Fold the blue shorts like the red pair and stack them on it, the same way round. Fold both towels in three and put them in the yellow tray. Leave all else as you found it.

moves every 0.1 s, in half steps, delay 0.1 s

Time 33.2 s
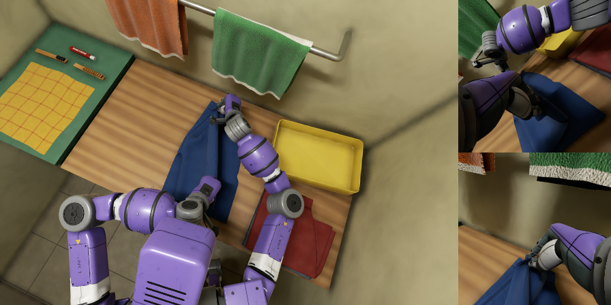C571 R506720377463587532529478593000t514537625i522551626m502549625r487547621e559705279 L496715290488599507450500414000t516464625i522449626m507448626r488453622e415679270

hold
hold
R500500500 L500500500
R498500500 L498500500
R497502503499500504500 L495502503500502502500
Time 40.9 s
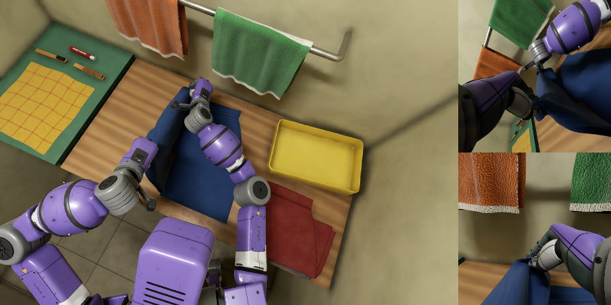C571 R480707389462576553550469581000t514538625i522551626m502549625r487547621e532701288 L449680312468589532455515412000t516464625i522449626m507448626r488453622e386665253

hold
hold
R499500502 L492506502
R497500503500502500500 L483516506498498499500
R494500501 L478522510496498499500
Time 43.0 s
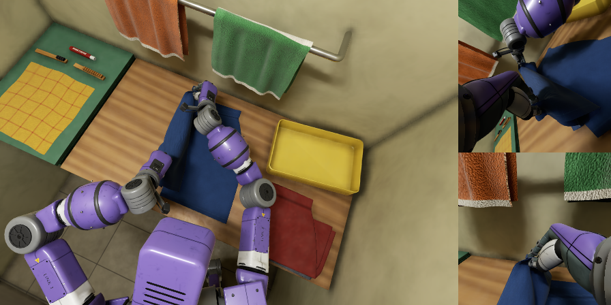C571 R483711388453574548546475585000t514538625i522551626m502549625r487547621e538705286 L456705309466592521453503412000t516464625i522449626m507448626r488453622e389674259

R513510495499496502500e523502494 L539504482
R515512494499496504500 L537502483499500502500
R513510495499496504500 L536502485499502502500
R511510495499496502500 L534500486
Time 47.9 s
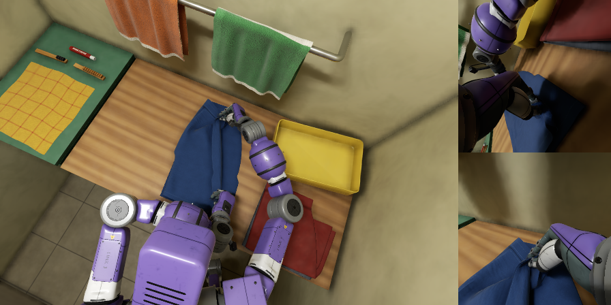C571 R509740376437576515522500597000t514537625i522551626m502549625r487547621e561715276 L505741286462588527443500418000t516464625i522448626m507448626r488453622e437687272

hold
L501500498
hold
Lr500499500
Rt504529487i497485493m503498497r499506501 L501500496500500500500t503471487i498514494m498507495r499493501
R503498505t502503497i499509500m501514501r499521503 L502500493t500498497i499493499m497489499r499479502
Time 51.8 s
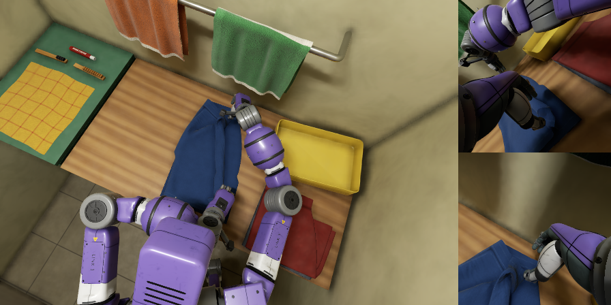C571 R518726377477596513524493597051t516514624i521579625m504580626r488580622e556699281 L507724282488599508447501415051t515486624i521421625m504420626r488420622e425680271

R496500493499502486500 L490498511494498493500e475506500
R497498497500500492500 L495498505497500495500e485504499
hold
hold
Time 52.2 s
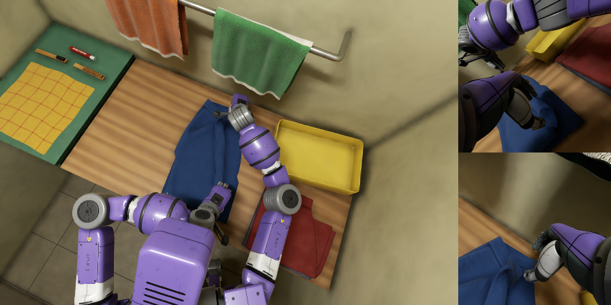C571 R518725376486598513524491597051t516514624i521579625m504580626r488580622e555698282 L506724283493600505448500415051t515486624i521421625m504420626r488420622e421682271

hold
hold
L491502506t500495500i500505500m500506500r500505500
L483504514500502498500
L478506518497502497500t500495500i500505500m500506500r500505500
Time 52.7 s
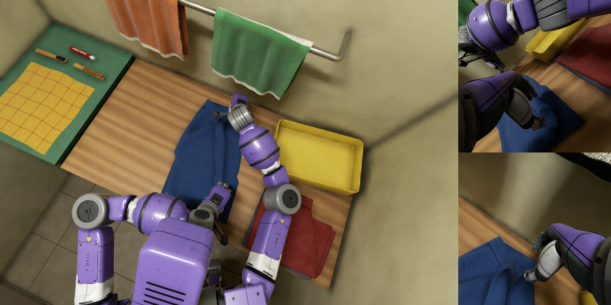C571 R518725376486598512524491597051t516514624i521579625m504580626r488580622e555698282 L504724284493600505448500415045t515484625i521423625m504423626r488423622e419683271

L474508519497502497500t500496500i500505500m500506500r500505500
L474510519t500496500i500505500m500506500r500505500
L474510519498502499500t500496500i500505500m500506500r500505500
L474512519497504497500t500495500i500505500m500506500r500505500
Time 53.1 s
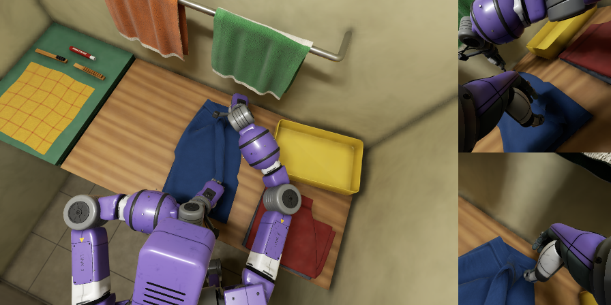C571 R518725376486598512524491597051t516514624i521579625m504580626r488580622e555698282 L499726288495600503447500415033t515479625i521430625m504431626r488429622e412686270

L474514519499504496500t500495500i500505500m500506500r500505500
L476518518499504496500t500495500i500505500m500506500r500505500
L477518516497504497500t500495500i500505500m500506500r500505500
L479520515497502497500t500495500i500505500m500506500r500505500
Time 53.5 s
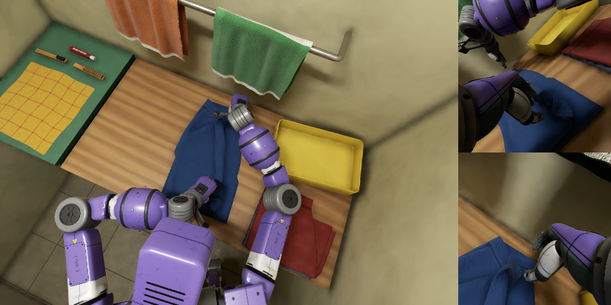C571 R518725376486598512524491597051t516514624i521579625m504580626r488580622e555698282 L493729292498600502444500417021t515473625i521436625m504439626r488435622e404690269

L483522514497502497500t500495500i500505500r500505500
L486526512498506499500t500495500i500505500r500505500
L486530510500510500500t500495500i500504500
L488534509500510500500t500497499i500502499m500501499
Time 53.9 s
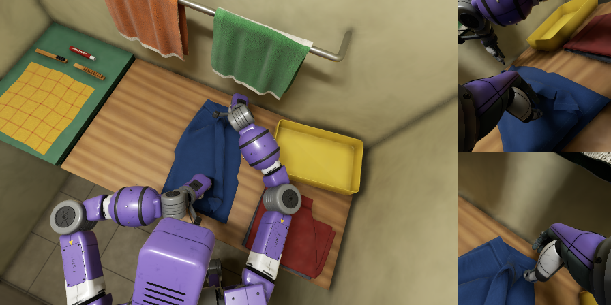C571 R518725376486598512524491597051t516514624i521579625m504580626r488580622e555698282 L490735295499600500441500419009t515467625i521442626m504444626r488442622e400695267

L491536506500510500500t500490497i500506498m500503498e484516494
L497530503500510500500t499498500i500501500m500500499
L501522498500508500500i500499501m500499501
L512514489500508500500t500503501m500498501
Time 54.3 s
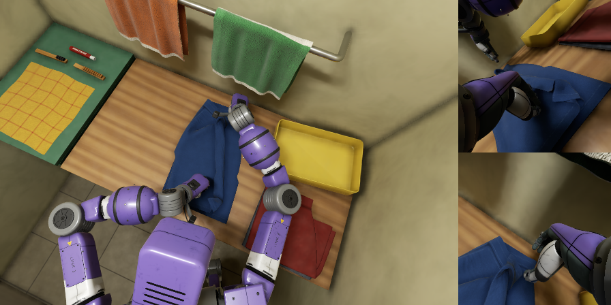C571 R518725376486598512524491597051t516514624i521579625m504580626r488580622e555698282 L488742296499600500435500424001t515461624i521445625m504445624r488443622e398698266

L522510480
L527506475500504500500
L526502473
L525500475
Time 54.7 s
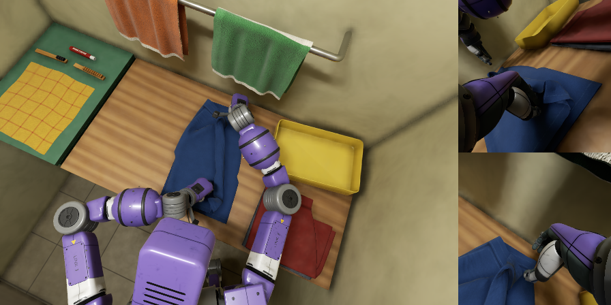C571 R518725376486598512524491597051t516514624i521579625m504580626r488580622e555698282 L493744292499600500432500427004t515463624i521444625m504443625r488443622e401699267

L523500476
L525500475
L525500475
L525500475
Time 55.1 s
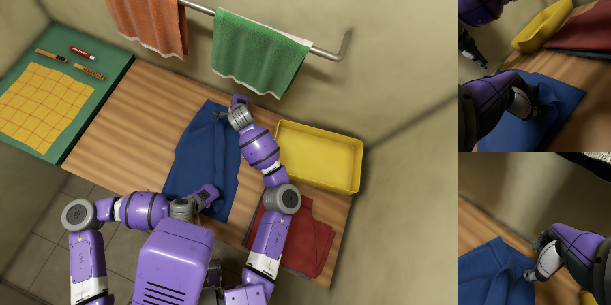C571 R518725376486598512524491597051t516514624i521579625m504580626r488580622e555698282 L498744286499600500432500427004t515463624i521444625m504443625r488443622e407700269

L523500476
L520500479e520494505
L520500479e520494505
L518500481e522498505
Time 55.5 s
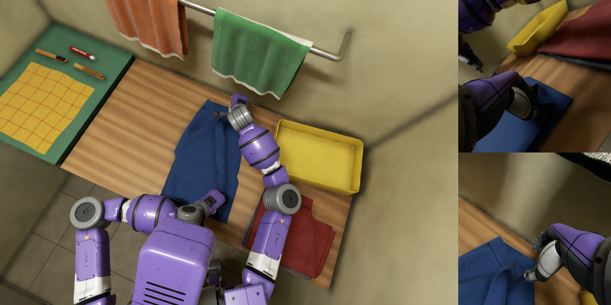C571 R518725376486598512524491597051t516514624i521579625m504580626r488580622e555698282 L504744281499600500432500427004t515463624i521444625m504443625r488443622e412699271

L517500484e517500504
R500498500 L510498491
L503500497
hold
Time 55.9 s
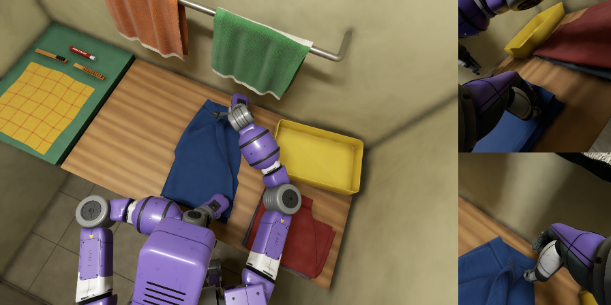C571 R518725376486598513524491597051t516514624i521579625m504580626r488580622e555698282 L506743278499600500432500427004t515463624i521444625m504443625r488443622e414699271

L500500500
hold
hold
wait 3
L506500492
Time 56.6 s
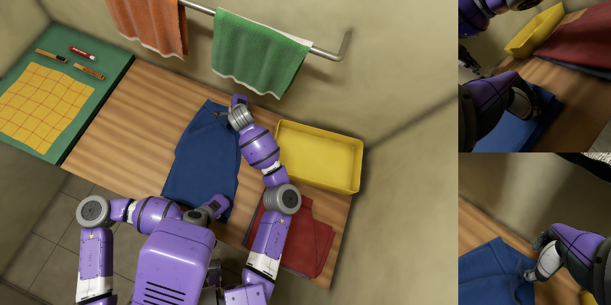C571 R518725376486598512524491597051t516514624i521579625m504580626r488580622e555698282 L506743278499600500432500427004t515463624i521444625m504443625r488443622e414699271

L515500484
L520500479500500498500
L520500479
L520500479
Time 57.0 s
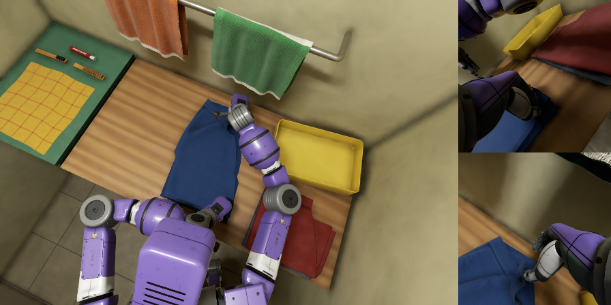C571 R518725376486598512524491597051t516514624i521579625m504580626r488580622e555698282 L509743275500600500432500427004t515463624i521444625m504443625r488443622e418700272

L520500479
L520498481
L519492483
L517478486e521480503
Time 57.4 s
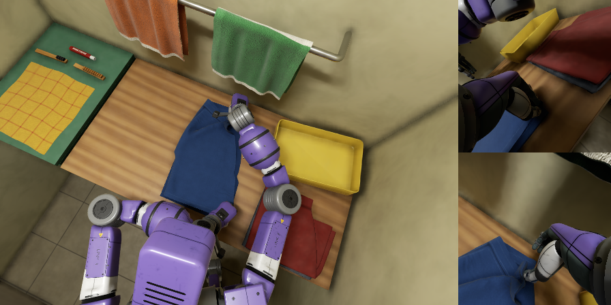C571 R518725376486598512524491597051t516514624i521579625m504580626r488580622e555698282 L514743271500600500432500427004t515463624i521444625m504443625r488443622e424699272

L514468488e517458502
L509466494e508446500
L504466499500502500500e502460500
L499468502e498474499
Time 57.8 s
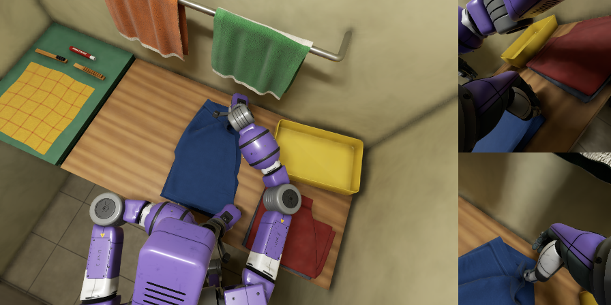C571 R518725376486598513524491597051t516514624i521579625m504580626r488580622e555698282 L516736269500600500432500427004t515463624i521444625m504443625r488443622e426690273

L495468505
L496470507
L494476510
L493478512
